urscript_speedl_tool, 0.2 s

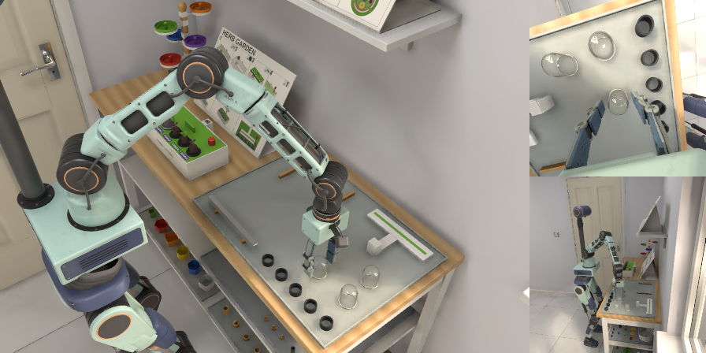R 139 1007 793, -1 100 0, -81 0 -59, 61. Base. Camera 1058, 0 67 74, 100 0 0

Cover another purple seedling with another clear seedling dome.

speedl(in_tool([-0.002, 0.002, 0.016, 0.00, 0.00, 0.00]), a=5)
rq_move(142)
set_base([0.000, 0.000, 0.00])
